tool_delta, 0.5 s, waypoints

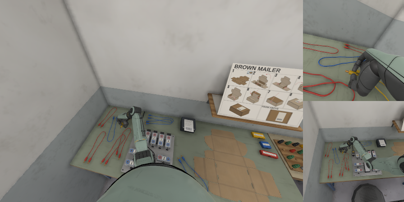R -258 843 508, -15 97 -21, -80 1 59, 0, tips 22 41 129, 25 66 131, 8 54 75, -13 51 67. Base. Head 7 46. Camera 893, 0 72 70, 100 0 0

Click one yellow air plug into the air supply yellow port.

R500463423500459504501t501508497i501492496m500499501r500500500
